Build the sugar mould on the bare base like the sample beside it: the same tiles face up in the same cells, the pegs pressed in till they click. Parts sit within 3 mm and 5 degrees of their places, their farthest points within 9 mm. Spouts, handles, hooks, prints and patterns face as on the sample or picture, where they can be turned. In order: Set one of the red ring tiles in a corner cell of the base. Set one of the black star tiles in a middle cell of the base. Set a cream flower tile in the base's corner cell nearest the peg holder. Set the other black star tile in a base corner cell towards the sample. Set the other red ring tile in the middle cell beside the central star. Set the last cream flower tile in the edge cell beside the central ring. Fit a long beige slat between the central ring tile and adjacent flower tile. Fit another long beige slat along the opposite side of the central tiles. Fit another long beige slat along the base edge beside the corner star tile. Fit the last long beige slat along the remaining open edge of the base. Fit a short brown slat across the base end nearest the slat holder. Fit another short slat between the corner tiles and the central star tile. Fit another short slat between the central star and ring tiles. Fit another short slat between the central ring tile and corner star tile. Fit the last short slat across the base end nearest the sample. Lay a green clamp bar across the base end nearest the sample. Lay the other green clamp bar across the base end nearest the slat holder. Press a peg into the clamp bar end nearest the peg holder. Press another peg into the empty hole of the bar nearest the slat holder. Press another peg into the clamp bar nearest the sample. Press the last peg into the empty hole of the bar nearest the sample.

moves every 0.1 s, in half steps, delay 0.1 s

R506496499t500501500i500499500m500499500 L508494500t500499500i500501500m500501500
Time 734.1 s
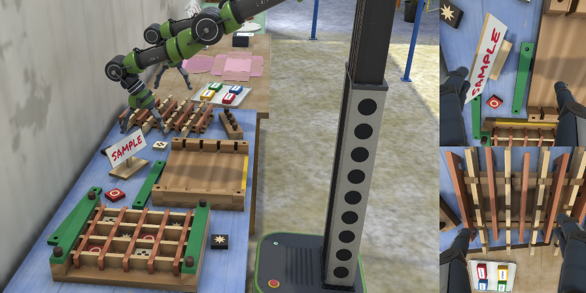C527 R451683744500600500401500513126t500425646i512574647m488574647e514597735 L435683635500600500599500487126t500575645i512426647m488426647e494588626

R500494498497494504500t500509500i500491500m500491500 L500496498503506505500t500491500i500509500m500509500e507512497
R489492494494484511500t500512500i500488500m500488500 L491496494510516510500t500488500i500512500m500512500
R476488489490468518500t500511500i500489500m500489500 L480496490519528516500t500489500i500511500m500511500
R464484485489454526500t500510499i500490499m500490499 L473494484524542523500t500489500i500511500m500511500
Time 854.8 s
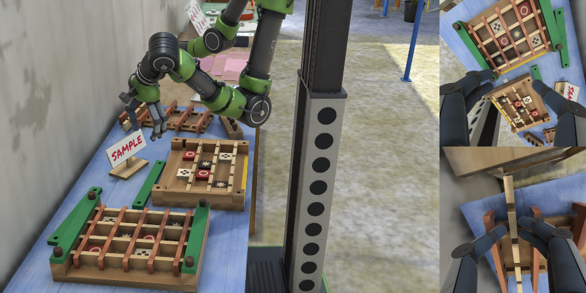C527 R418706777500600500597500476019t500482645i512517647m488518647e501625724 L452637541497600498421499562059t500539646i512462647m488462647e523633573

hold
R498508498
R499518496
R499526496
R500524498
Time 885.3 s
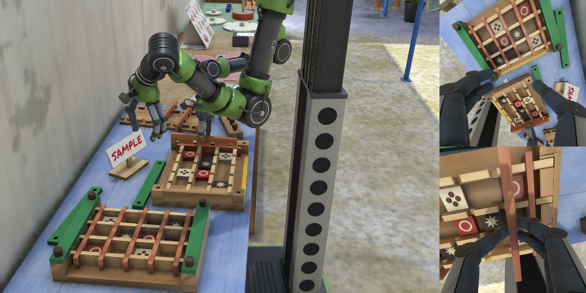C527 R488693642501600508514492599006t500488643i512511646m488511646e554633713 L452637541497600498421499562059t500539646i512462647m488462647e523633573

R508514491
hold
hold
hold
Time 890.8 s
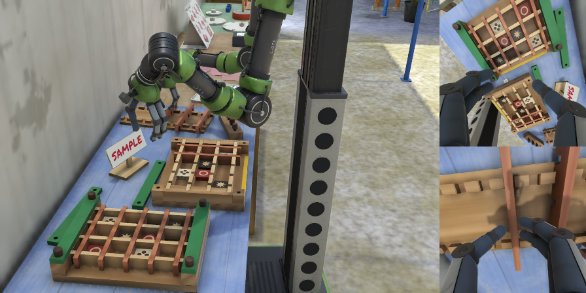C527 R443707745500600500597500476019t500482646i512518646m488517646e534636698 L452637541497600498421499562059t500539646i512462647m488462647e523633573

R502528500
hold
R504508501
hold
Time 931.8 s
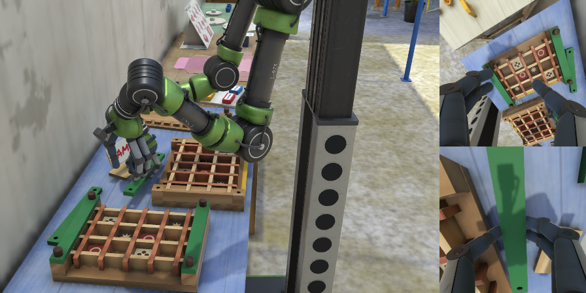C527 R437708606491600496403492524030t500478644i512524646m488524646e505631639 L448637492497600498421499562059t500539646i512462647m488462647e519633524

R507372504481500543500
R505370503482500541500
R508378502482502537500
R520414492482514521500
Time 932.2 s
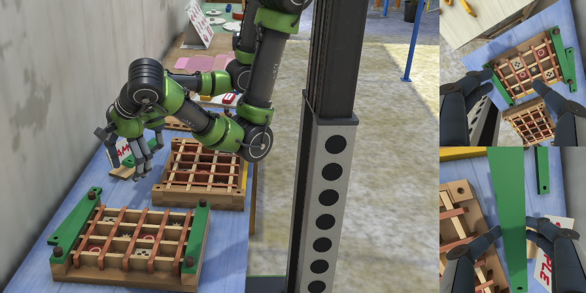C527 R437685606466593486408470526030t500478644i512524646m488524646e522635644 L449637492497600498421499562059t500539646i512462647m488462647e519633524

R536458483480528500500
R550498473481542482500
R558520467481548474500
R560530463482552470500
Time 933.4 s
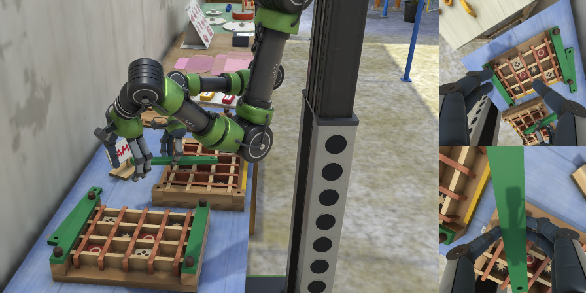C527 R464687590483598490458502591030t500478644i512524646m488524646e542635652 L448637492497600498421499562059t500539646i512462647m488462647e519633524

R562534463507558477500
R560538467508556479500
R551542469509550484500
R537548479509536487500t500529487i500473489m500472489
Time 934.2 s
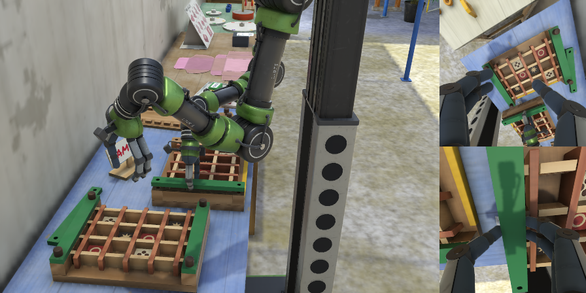C527 R479702580502600503510497599030t500477644i512524646m488524646e542635656 L448637492497600498421499562059t500539646i512462647m488462647e519633524

hold
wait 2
R502504502
R502508500
R502510500500500498500
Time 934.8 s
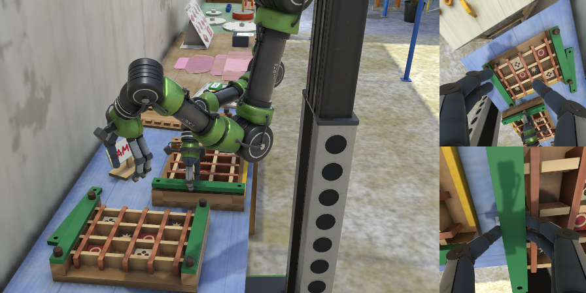C527 R479703580502600503510497599030t500477644i512524646m488524646e542635656 L449637492497600498421499562059t500539646i512462647m488462647e519633524

R502508500
hold
hold
hold
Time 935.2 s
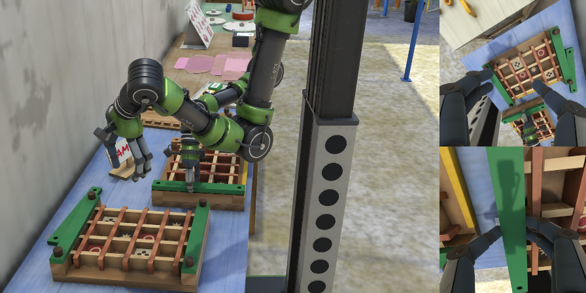C527 R480705580502600503510497599030t500477644i512524646m488524646e541635655 L448637492497600498421499562059t500539646i512462647m488462647e519633524

R502502502t500522492i500479493m500479493
R502504502t500508498i500493498m500492498
Rt500499500i500501500m500501500
Rt500498500i500502500m500502500
Rt500497500i500503500m500503500
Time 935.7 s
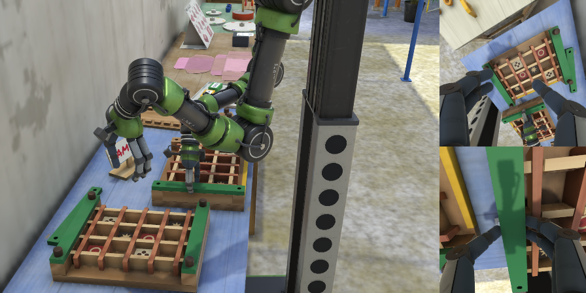C527 R479705580502600503510497599033t500475645i512526646m488526647e541635655 L449637492497600498421499562059t500539646i512462647m488462647e519633524

Rt500497500i500504500m500504500
Rt500494500i500506500m500505500
Ri500507501
Rt500496501 Lt500499500i500501500m500501500
R502488500i500505501 L502488502t500495500i500505500m500505500
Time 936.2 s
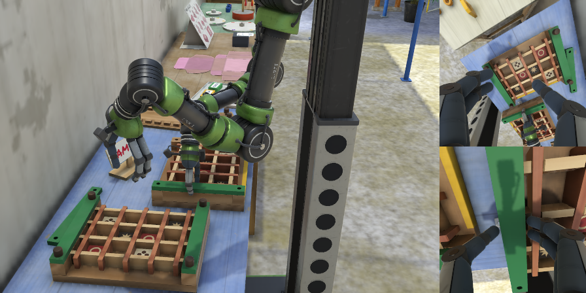C527 R479705580502600503510497599044t500470645i512530646m488531647e541635655 L448637492497600498421499562059t500539646i512462647m488462647e519633524

R502470500i500501500 L497470504500500502500
R498446512500504500500t500499500i500499500 L475472513500494502500t500495500i500505500m500505500
R492428531500510500500 L442492525500488500500t500491498i500507499m500507499
R479424563500522502500 L411524535500482498500t500499500i500501500m500501500
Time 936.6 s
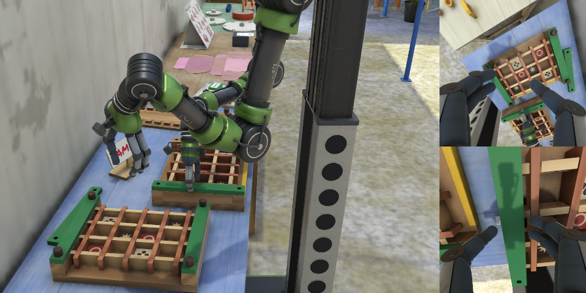C527 R479701580502600503510497599048t500468645i512534647m488532647e542635656 L447634492497600498421498561051t500534646i512467647m488467647e517633522

R466430599500534502500 L391550544500478498500
R457442626500542500500 L383568546502474500500i500499500m500499500
R454448640500548500500 L378574547502474500500
R453452644500550502500 L378578547502474500500
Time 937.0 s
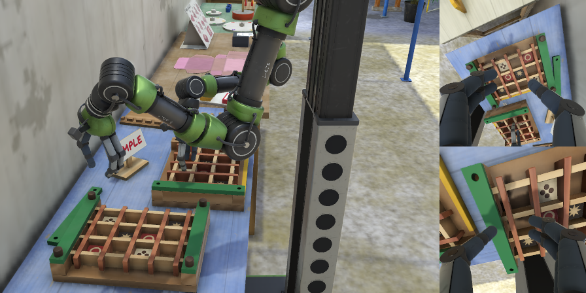C527 R474688595502600502528497596048t500467645i512532647m488532647e550634659 L429641499499600499414500551047t500533646i512468647m488468647e510631524

R453454644502550502500 L378578547500474500500
R451456643502550502500 L378580547500474502500
R449456643502550502500 L379580545500474502500
R451456645502550502500 L386580543502476502500
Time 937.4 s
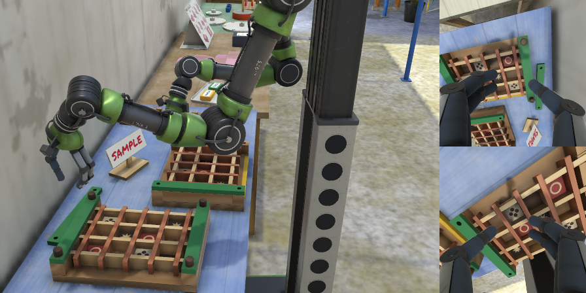C527 R465680620502600500555499583048t500467645i512532647m488532647e558632653 L408655507500600499407500536047t500533646i512469646m488469646e501628526

R451454645502550500500 L400578539502478502500
R451454645502550500500 L425572530502484502500
R451454645502550500500 L451562521500490502500
R451454645504550503500 L476542509500494502500
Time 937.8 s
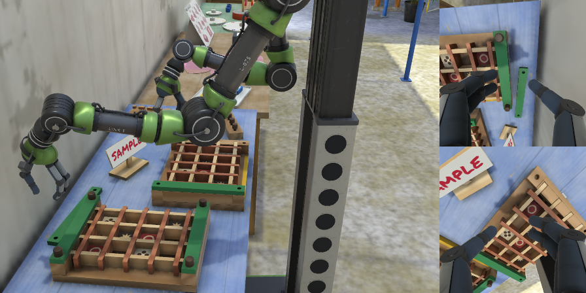C527 R457672646502600499578499563048t500467645i512532647m488532647e553634645 L389669514501600500403501524047t500533646i512469646m488469646e490623527

R451454645504550503500 L491522504
R452458639502548502500
R456466630502544500500
R465486607502536500500
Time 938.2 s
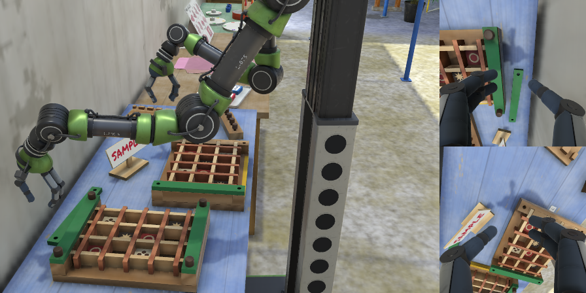C527 R448664671501600499593500537048t500467645i512532647m488532647e539636645 L386675516500600500402500521047t500533646i512469646m488469646e488622528

R475508577502526500500
R485516544502516500500
R494510519
hold
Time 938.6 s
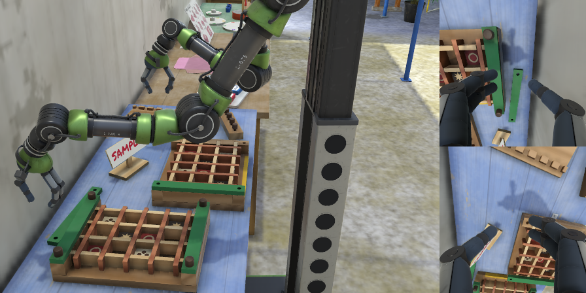C527 R443664686501600499598500519048t500467645i512532647m488532647e531636649 L385675516500600500402500521047t500533646i512469646m488469646e488622528

hold
hold
L502498500
R502500500
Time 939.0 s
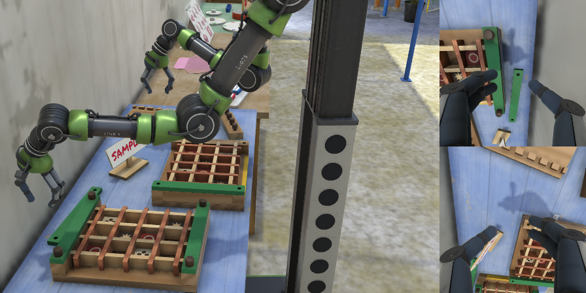C527 R442665687501600500598500518048t500467645i512532647m488532647e531636649 L386675516500600500402500521047t500533646i512469646m488469646e488622528

hold
L502498502
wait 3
B500499500
B498493500
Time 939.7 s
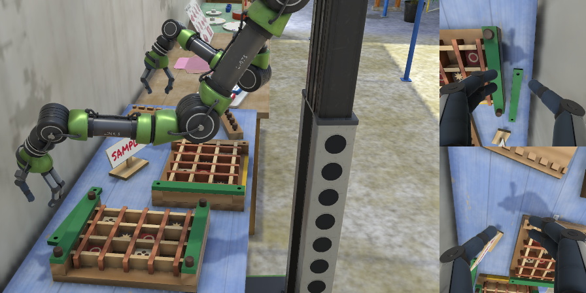C527 R442665687500600500598500518048t500467645i512532647m488532647e531636649 L385675516500600500402500521047t500533646i512469646m488469646e488622528

B496482500
B493470500
B490459500
B488451500
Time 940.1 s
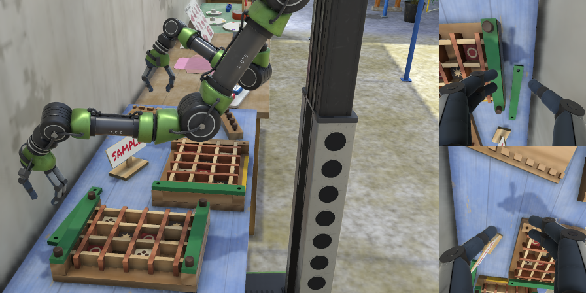C527 R443664692501600501598499518048t500467645i512532647m488532647e532636656 L387675521500600501402500521047t500533646i512469646m488469646e489622535

B487445500
B487442500
B486441500
B486443500
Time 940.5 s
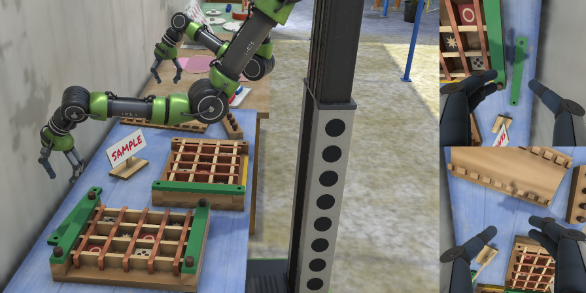C527 R449665718500600500598500518048t500467645i512532647m488532647e537636680 L392674547500600500402500521047t500533646i512469646m488469646e494622559

B488448500
B490454500
B491462500
B493473500
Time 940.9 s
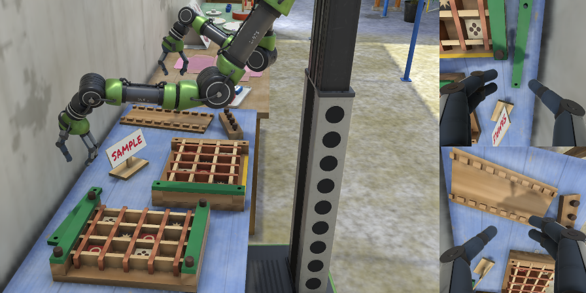C527 R453665742500600500598500518048t500467645i512532647m488532647e541636704 L396674571500600500402500521047t500533646i512469646m488469646e499622582

B496485500
hold
L502502490
hold
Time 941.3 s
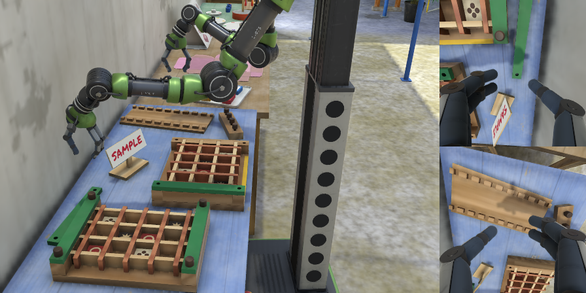C527 R455665750500600499598500518048t500467645i512532647m488532647e543636712 L398674579500600500402500521047t500533646i512469646m488469646e500622590

hold
hold
hold
hold
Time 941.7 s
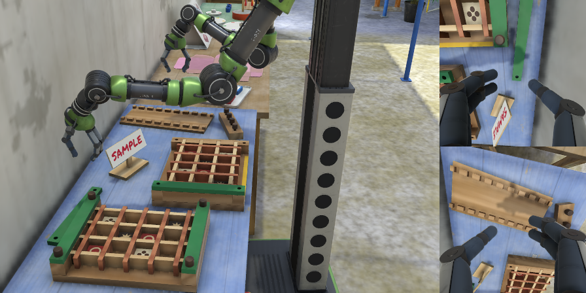C527 R455665748501600500598499518048t500467645i512532647m488532647e543636711 L398675577500600500402500521047t500533646i512469646m488469646e501622590

hold
hold
hold
hold
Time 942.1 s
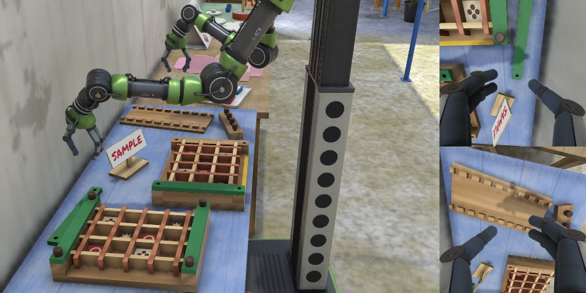C527 R455665749500600500598500518048t500467645i512532647m488532647e543636711 L398675578500600500402500521047t500533646i512469646m488469646e501622590

hold
hold
R502506500e498506502 L504504501e498504500
R502520500e498520502 L502518500e496518499
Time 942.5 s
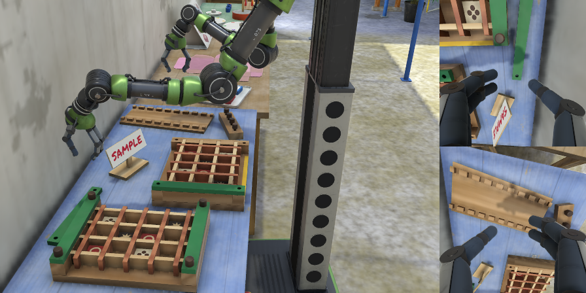C527 R455665749500600500598500518048t500467645i512532647m488532647e543636711 L398675578500600500402500521047t500533646i512469646m488469646e501622590

R502538498e498536502 L502538500e496534499
R502552498e500548500 L502554500e496546499
R502560500e500552500 L502560500e498550500
R502558500e500552500 L502558500e498550500
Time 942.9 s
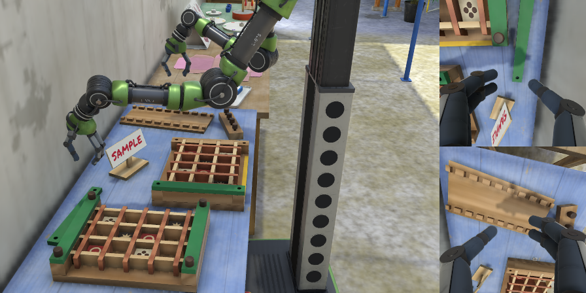C527 R455671749500600500598500518048t500467645i512532647m488532647e543641711 L398681578500600500402500521047t500533646i512469646m488469646e501627590

R502554500e500550500 L502552498e498550500
R502548500e498550502 L502548498e496548499
R502546500e498550502 L502546498e496548499
R502542500e496550501 L502542500e496548499
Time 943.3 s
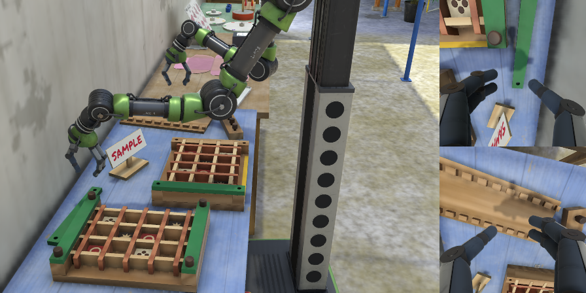C527 R455681749500600500598500518048t500467645i512532647m488532647e544650711 L398691578500600500402500521047t500533646i512469646m488469646e501636590

R502532500e493548503 L502532500e498546500
hold
hold
hold
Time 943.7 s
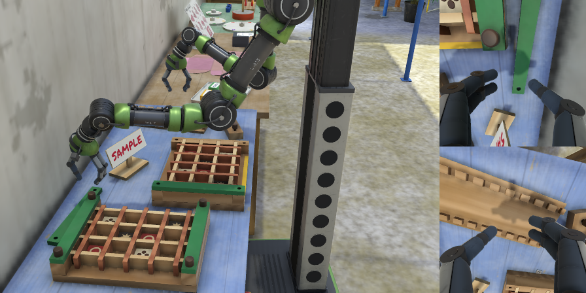C527 R455687749501600500598500518048t500467645i512532647m488532647e543658711 L398697578500600500402500521047t500533646i512469646m488469646e501644590

hold
hold
hold
L494516501
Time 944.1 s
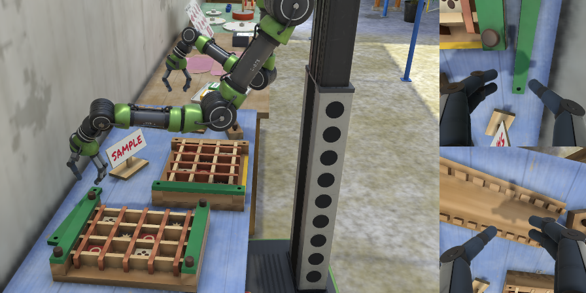C527 R455687749500600500598500518048t500467645i512532647m488532647e543658711 L398697578500600500402500521047t500533646i512469646m488469646e501644590

L487536504
L478562506
L474578507
L476576506
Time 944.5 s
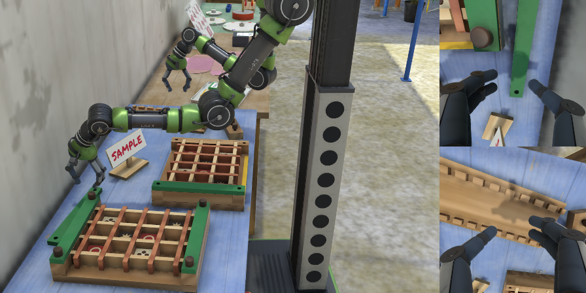C527 R455687749500600500598500518048t500467645i512532647m488532647e543658711 L396703579500600500402500521047t500533646i512469646m488469646e498643590

L483562503
L493536503
hold
L502502500
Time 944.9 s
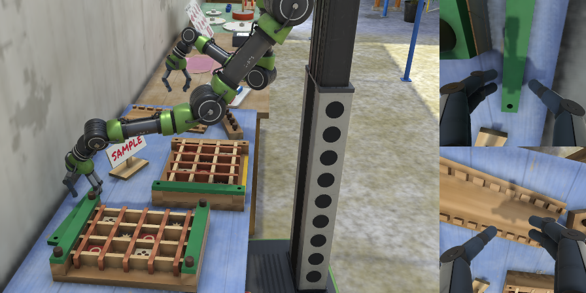C527 R455687749501600500598500518048t500467645i512532647m488532647e543658711 L392714579500600500402500521047t500533646i512469646m488469646e493639590

hold
hold
L500508500
L500518500
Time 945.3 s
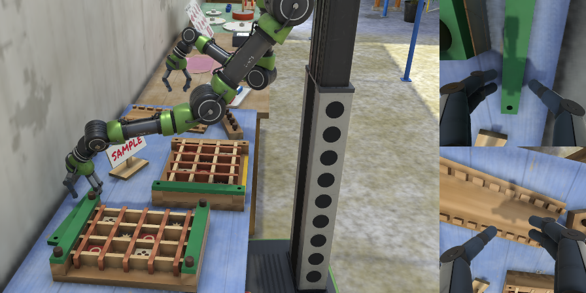C527 R455687749500600500598500518048t500467645i512532647m488532647e543658711 L392715579500600500402500521047t500533646i512469646m488469646e493639590

L502526500
L502526500498500500500
hold
L502506500
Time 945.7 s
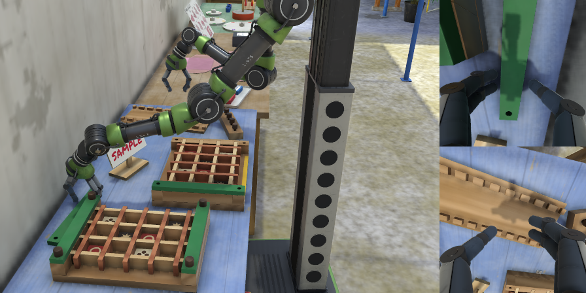C527 R455687749500600500598500518048t500467645i512532647m488532647e543658711 L392719579500600500402500521047t500533646i512469646m488469646e491637589

hold
hold
hold
L502500498t500495500i500505500m500505500
L502502498502500500500
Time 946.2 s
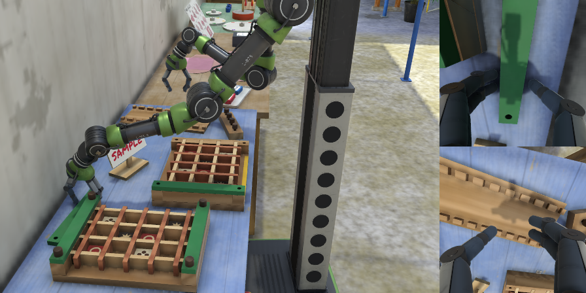C527 R455687749500600500598500518048t500467645i512532647m488532647e543658711 L392720579500600499402500521047t500533646i512469646m488469646e490637590

Lt500495500
Lt500494500i500504500m500504500
Li500504500m500504500
Lt500494500i500504500m500504500
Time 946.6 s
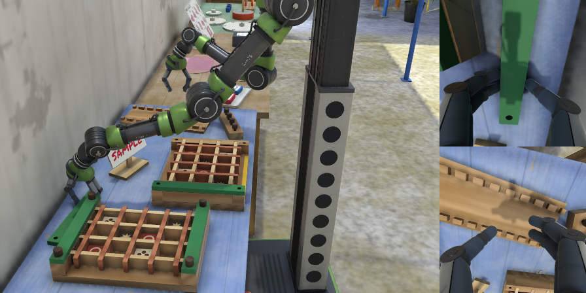C527 R455687749500600500598500518048t500467645i512532647m488532647e543658711 L392721579500600500402500521035t500526646i512474646m488474646e490637589

Lt500498499i500501500m500501500
Lt500486495i500509497m500509497
Lt500474489i500519494m500519494
L502496500t500467483i500526490m500526490
L502484500498500502500t500469484
